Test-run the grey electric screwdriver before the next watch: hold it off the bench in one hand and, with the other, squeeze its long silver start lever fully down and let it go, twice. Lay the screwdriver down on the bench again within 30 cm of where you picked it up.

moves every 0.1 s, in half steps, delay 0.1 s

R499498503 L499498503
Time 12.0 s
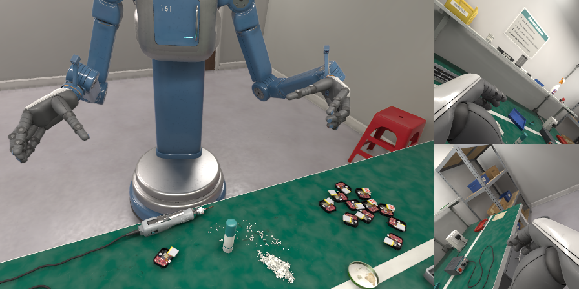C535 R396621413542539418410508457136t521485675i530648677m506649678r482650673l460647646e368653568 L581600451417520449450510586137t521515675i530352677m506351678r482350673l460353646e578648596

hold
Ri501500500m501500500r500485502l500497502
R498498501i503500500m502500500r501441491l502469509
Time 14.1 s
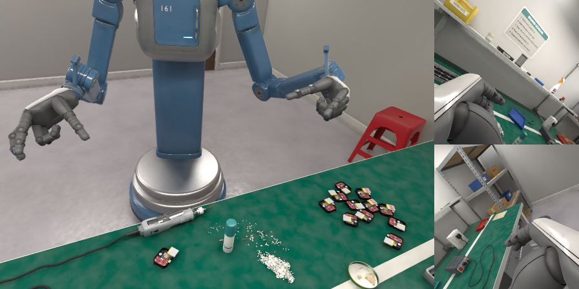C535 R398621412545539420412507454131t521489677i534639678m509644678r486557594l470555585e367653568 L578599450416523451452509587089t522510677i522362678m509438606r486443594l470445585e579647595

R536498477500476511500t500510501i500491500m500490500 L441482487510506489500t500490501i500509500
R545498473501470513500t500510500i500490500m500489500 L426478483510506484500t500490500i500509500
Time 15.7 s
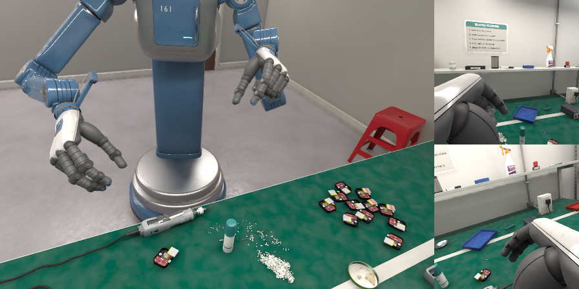C535 R444625388573566481487486402072t521519677i534613678m510613678r486557594l469555585e336617514 L525591436458569442461545581048t521481677i521385678m509438605r486443594l469445584e578647561

R562508468498466514500m499500500 L453498488490488472500
R563510469498466514500 L457500487490488474500
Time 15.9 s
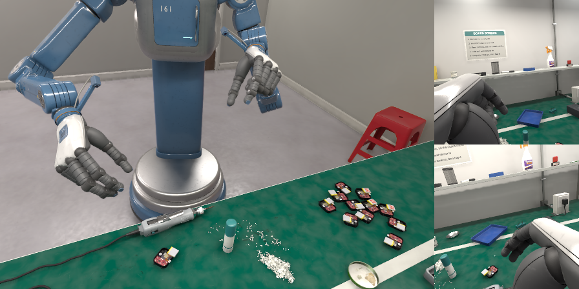C535 R451626385571570490500485401072t521519677i534613678m509613678r486557594l469555585e338612506 L521591435468571437463552577049t521481677i521385678m509438605r486443594l469445584e573648558

R564514471498466516500 L458502484490488474500
R562516472500466515500 L460502485490488474500
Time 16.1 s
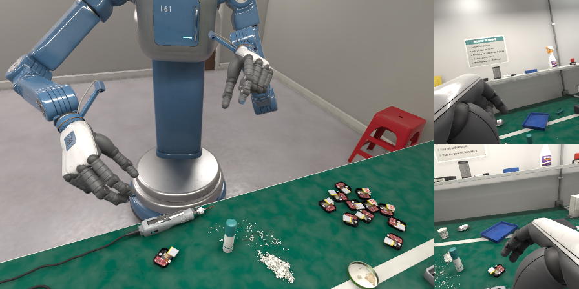C535 R457628382568573499513486402072t521520677i534613678m509613678r486557594l469555585e343608499 L517591433477571433465558574049t521481677i521385678m509438605r486443594l469445584e568649555

R562522477500466515500 L462506484489488474500
R555528482499468513500 L467506484489488476500
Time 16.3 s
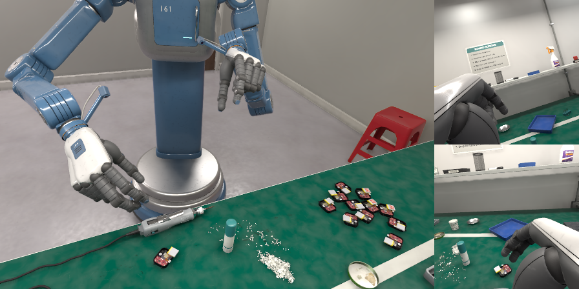C535 R463631379564577507526487404072t522520677i534613678m509613678r486557594l469555585e349605492 L514592431487570430467564570049t521481677i521385678m509438605r486443594l469445584e563650553

R547530488497472512500 L474506486491488480500e473504488
R532528494498478510500 L480504489493492484500e482502490
